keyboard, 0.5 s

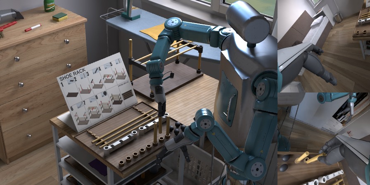R 106 1195 1770, 0 100 -1, 11 -1 -99, 8, tips 16 33 124, 24 55 125, 6 57 126. L 137 1128 1335, 0 100 0, 98 0 17, 96, tips 15 12 123, 21 -106 124, 4 -106 125. Base. Camera 1362, 0 52 85, 100 0 0

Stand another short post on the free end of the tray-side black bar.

R> a31 r68 w112 e22 x8 thumb 0 3 -1 index -1 -1 -1 middle 0 -2 -1
